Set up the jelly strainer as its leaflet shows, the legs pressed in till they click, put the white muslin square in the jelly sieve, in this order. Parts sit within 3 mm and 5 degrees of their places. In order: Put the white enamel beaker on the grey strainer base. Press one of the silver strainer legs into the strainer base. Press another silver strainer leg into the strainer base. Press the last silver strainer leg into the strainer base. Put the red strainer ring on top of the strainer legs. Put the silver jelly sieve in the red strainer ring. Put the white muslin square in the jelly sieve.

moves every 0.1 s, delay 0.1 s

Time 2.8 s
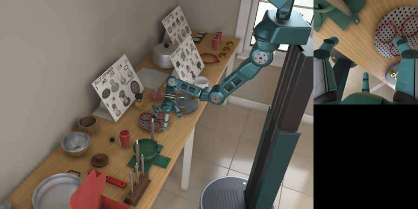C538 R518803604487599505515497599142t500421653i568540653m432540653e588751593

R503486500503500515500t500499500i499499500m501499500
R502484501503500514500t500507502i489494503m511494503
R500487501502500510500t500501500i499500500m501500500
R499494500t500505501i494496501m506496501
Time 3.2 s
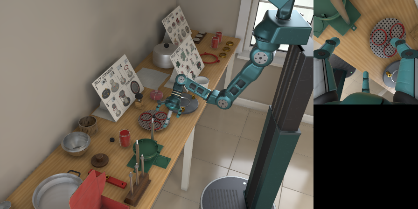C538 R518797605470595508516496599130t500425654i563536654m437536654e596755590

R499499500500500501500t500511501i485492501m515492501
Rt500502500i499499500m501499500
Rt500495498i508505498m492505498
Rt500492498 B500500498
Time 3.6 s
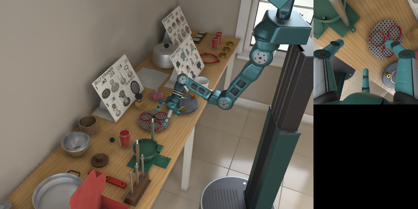C538 R518796605468594509516496599123t500428654i559534654m441534654e598755590

B502500491
B504500481
B506500471
R499501501 B507500463
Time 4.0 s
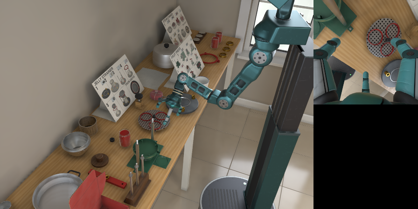C538 R518796609468594510519496598135t500424652i565538653m435538653e597755591

R500500501 B509500455
B510499447
R501500501 B512499439
B513499433
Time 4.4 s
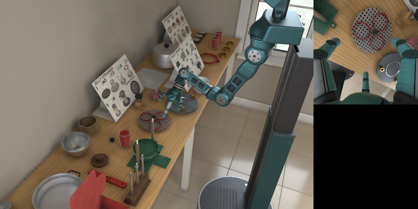C538 R520796627470594514532496595135t500424652i565538653m435538653e596755597

B514499428
B515499423
R500500501 B516499420
B516499417
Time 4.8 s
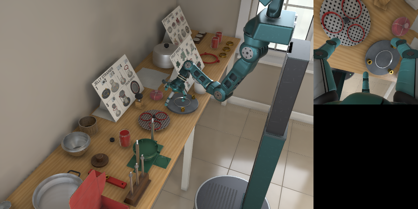C538 R528796654473594520552496586135t500424652i565538653m435538653e596755608

B516499415
B517498414
B517498415
B516499417
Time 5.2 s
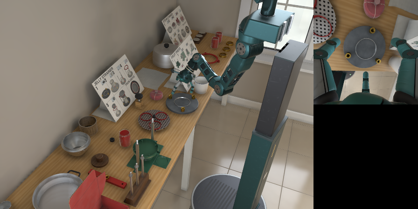C538 R547796685480594527573496568135t500424652i565538653m435538653e600755624

B516499421
B515499423
B514499427
B513499433
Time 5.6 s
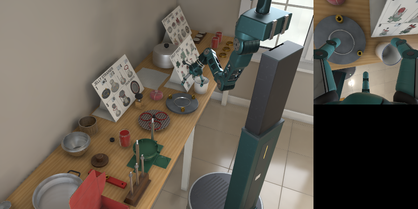C538 R565796703486594530585496552135t500424652i565538653m435538653e604755632

B512499440
B510499447
B509499455
R499499499 B507499464
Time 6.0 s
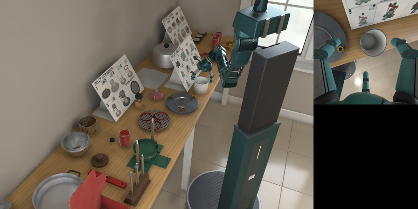C538 R584796716491594532593496537135t500424652i565538653m435538653e610755639

B506499473
R499500499 B504500482
B502500491
R499500500
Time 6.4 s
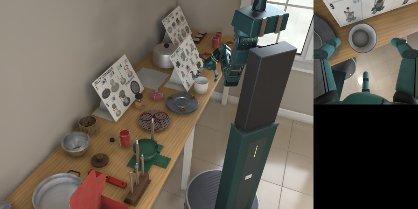C538 R592796720493594533595496530135t500424652i565538653m435538653e613755642

hold
hold
hold
R500500500
hold
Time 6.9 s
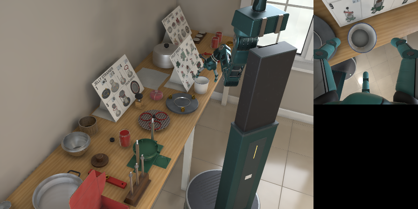C538 R592796720493594533595496530135t500424652i565538653m435538653e613755642

hold
R498500503500507503500
R495501507499514505500
R494502509499517506500
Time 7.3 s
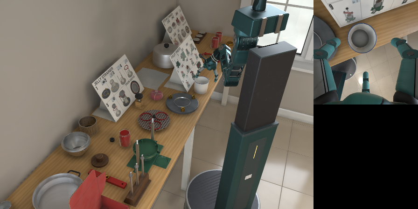C538 R591796721493594533597499523135t500424652i565538653m435538653e613755642

R493502509499517507500
R494502509499518507500
R494502509499518507500
R494501509500518507500
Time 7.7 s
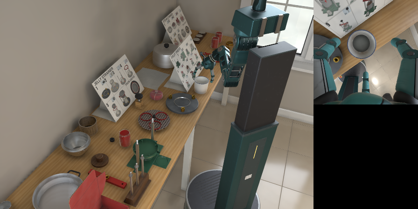C538 R589797724493594532600507501135t500424652i565538653m435538653e613756641

R493502509500517507500
R495506507500513505500
R498511504500508503500
R499510501
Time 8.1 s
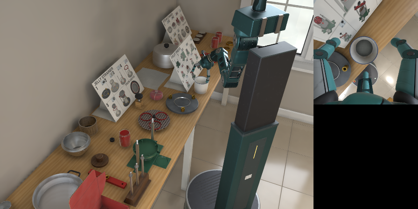C538 R586799728492594533596516477135t500424652i565538653m435538653e612756639

R499505500
R500502500
hold
hold
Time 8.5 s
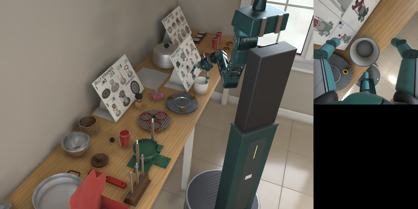C538 R586801728492594534595517475135t500424652i565538653m435538653e612756639

hold
R499509499t500503500i499500500m501500500
R498518498t500507501i494496501m506496501
R498523498t500502500i499499500m501499500
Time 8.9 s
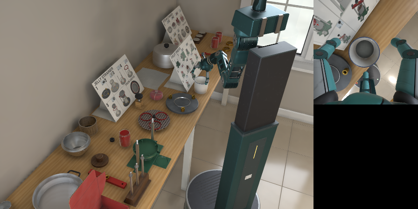C538 R585805728492594534595517475130t500427653i564537653m436537653e612757639

R499523499t500503501i497498501m503498501
R500525500t500507501i491495502m509495502
R500525500t500499500i499499500m501499500
R500524500t500496499i503502499m497502499
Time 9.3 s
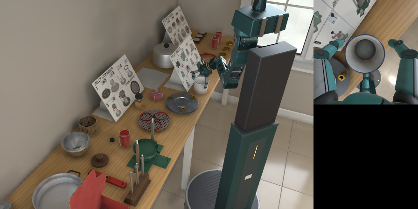C538 R585815728492594534595517475117t500432654i558533654m442533654e612757639

R500523500t500498499i503502498m497502498
R500519500t500502500i499500500m501500500
R500513500t500510501i490494501m510494501
R500507500t500502500i499500500m501500500
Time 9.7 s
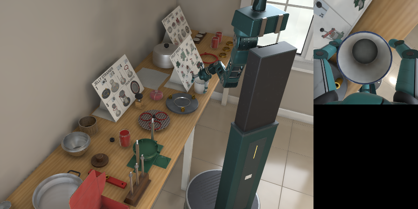C538 R585823728492594534595517475118t500432653i558534654m442534654e612756640

Rt500505500i495497500m505497500
Rt500496499i504503499m496503499
hold
Rt500495499
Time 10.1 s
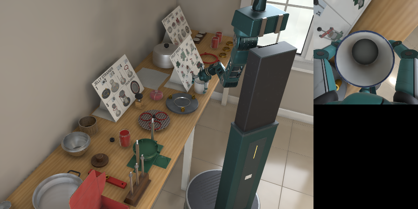C538 R585824728492594534595517475116t500433653i557533653m443533653e612756640

Rt500504499i499499499m501499499
Rt500511500i493496499m507496499
Rt500514501i490494500m510494500
Rt500504501i489494500m511494500
Rt500496500i498499500m502499500
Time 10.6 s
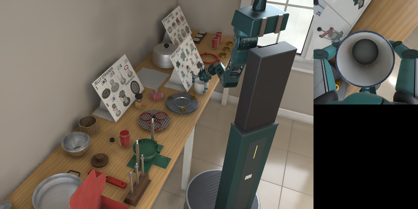C538 R585824728492594534595517475105t500440652i553531652m447531652e612756640

Rt500502500i492495500m509495500
Rt500512500i484491500m517490500
Rt500517500i480488499m521488499
Rt500514499i481488498m520487498
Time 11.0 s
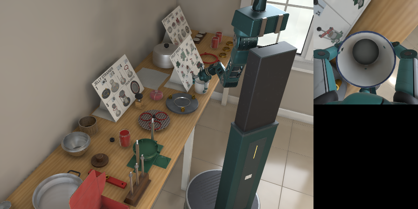C538 R585824728492594533595517475099t500442653i550529653m450529653e612756640

R500500500t500512500i481488498m520487498
R500499500t500511500i480488498m521487498
R500491500m521487498
R499480500
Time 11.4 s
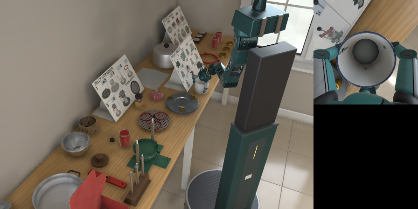C538 R585823728492594533595517475098t500443653i550529653m450529653e611756640

R496470497500499500500i480487498m519488498
R492465490500497500500
R483466480500494500500
R475470471499492500500
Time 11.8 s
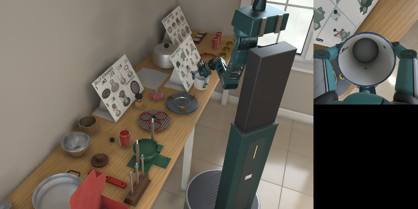C538 R583811725491594533596517478098t500443653i550529653m451528653e611757637

R470473466498491500500i480487498m519488498
R469473466499490500500i480487498m519488498
R469473466499489500500i480487498m518488498
R469475466498488499500i480487498m518488498
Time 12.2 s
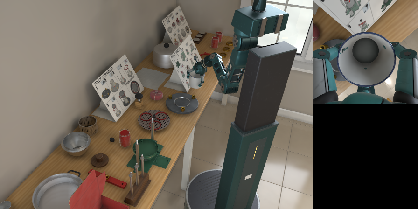C538 R571800711487594531598516491098t500443653i550529653m451528653e610759629

R468482464498487499500i480487498m518488498
R467489463497487499500i480487498m518488498
R466500462496486498500i480486498m518488498
R467508464496486498500i480486498m518488498
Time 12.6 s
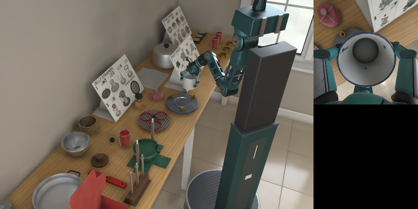C538 R557793696484596525599514508098t500443653i550529653m451528653e608760625

R475519472496489498500i480486498m518488498
R485526483497493499500i481486498m518488498
R493529492i481486498m518488498
R498527498i481486498m518488498
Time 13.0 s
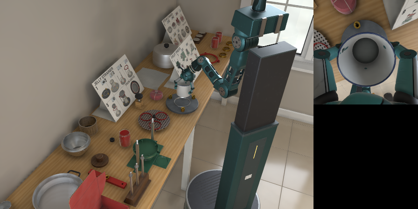C538 R548804685484597518597512522098t500443653i550529653m451528653e607760622

R501521500500500500500i481486498m518488498
R501514500i481486498m518487498
R500507500i481486498m518487498
R500503500i481486498m518487498
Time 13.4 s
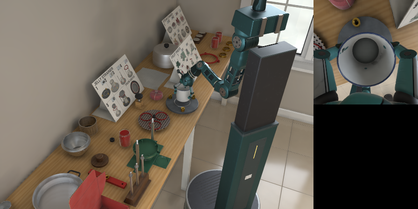C538 R548810685484597518597512522098t500443653i550529653m451528653e607761621

Ri481486498m518487498
Ri481485498m518487498
R500499500i481485498m518487498
Ri481485498m518487498
R499500499i481485498m518487498
R499505499502500501500i481485498m518487498
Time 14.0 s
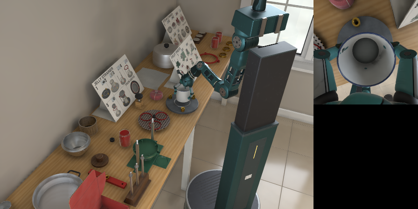C538 R548811685484597518597512522098t500443653i550529653m451528653e607761621

R498510499504500501500i481485498m518487498
R499513498504500501500i481485498m518487498
R499512498i481485498m518487498
R500512499501500501500i481485498m518487498
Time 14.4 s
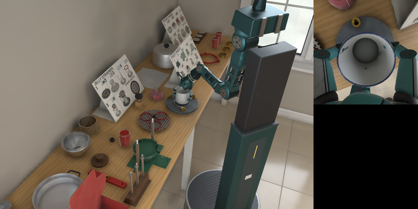C538 R547816685483596522597512522098t500443653i550529653m451528653e608761619

R500511500i481485498m518487498
R501507500i482485498m518487498
Ri482484498m518487498
Ri482484498m518487498
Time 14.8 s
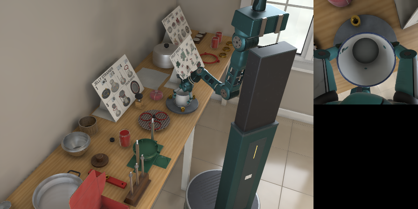C538 R547819685482596523597513522098t500443653i550529653m451528653e608761619

Ri482484498m518487498
R500501500t500508500i486488499m514490499
Rt500503500i495496500m505497500
Rt500499500i501500500m499500500
Rt500499500m499501500
Rt500498500i501501500m499501500
Rt500498500i502501500m498501500
Rt500495500i504502500m495503500
Rt500495500
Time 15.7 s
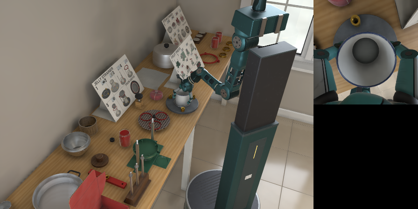C538 R547819685482596523597513522104t500439652i553531653m448530653e608761619

Rt500497500
hold
R500498500t500499500i501501500m499501500
R500489500t500495500i505503500m496503500
R500478500
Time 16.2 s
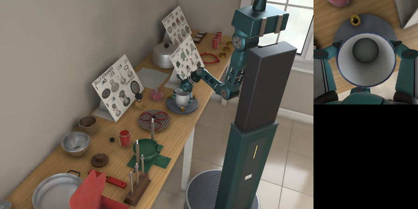C538 R547819685482596523597513522112t500435653i556532653m444532653e608761619

R500466500
R500458501
R499456501
R500459500
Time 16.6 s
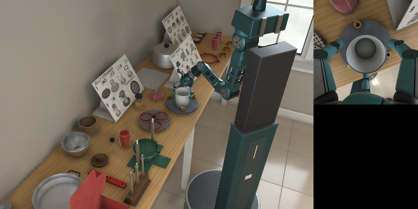C538 R547806685482596523597513522122t500431653i560535653m440534653e608761619

R500470500
R500482500
R500491500
R500495500
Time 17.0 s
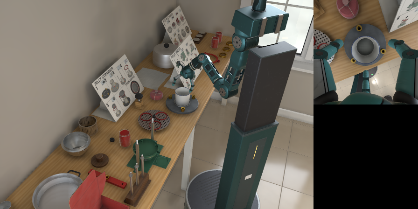C538 R547793685482596523597513522122t500431653i560535653m440534653e607761621

hold
hold
hold
R496490498500499500500t500508500i496498500m504498500
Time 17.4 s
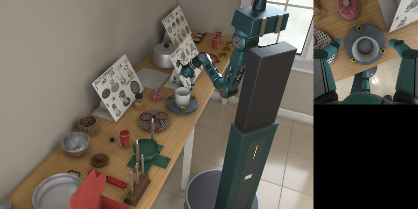C538 R547791685482596523597513522122t500431653i560535653m440534653e607760622

R489479496501497500500t500514500i491495500m508495500
R477472492502493501500i491495500m509495500
R466470487501490502500i491495500m509495500
R460469484500489503500t500502500i490494500m509495500
